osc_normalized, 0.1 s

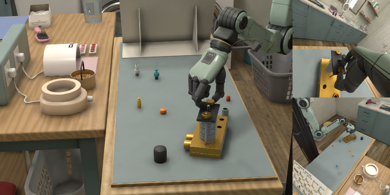R 504 259 140, 0 0 -100, 91 42 0, 16, tips 22 31 129, 23 81 130, 8 52 89, -13 48 79. Base. Camera 1059 1447 808, -26 -86 -44, -95 31 -3

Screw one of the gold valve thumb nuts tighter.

[0.000, 0.000, 0.000, 0.000, 0.000, -0.013, 0.74, 0.000, 0.011, 0.000, 0.002, -0.012, 0.000, 0.000, 0.000, 0.000, 0.000, 0.000, 0.000, 0.000, 0.000, 0.000]
